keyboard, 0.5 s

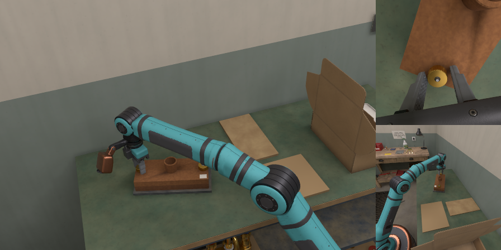R -270 1054 1121, 0 100 0, 58 0 -81, 38. Base. Camera 1138, -5 61 79, 100 8 0

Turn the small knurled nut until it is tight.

> w1 q60
